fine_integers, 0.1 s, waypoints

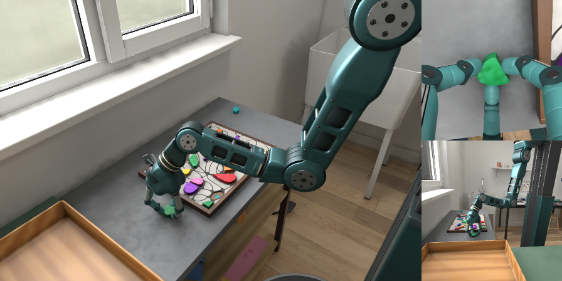R 430 180 799, 0 0 -100, -69 -72 0, 26, tips 0 -21 153, 18 11 153, -19 11 153. Base. Camera -17 576 1447, 49 -65 -58, -80 -60 -1
42954,17967,79931,29140,-11735,-41,2636,0,-2111,15294,1839,1062,15266,-1913,1105,15254,0,0,0

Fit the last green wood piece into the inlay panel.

42981,17915,83630,29140,-11735,-39,1193,0,-1714,15151,1380,786,15057,-1453,828,15106,20,0,-11
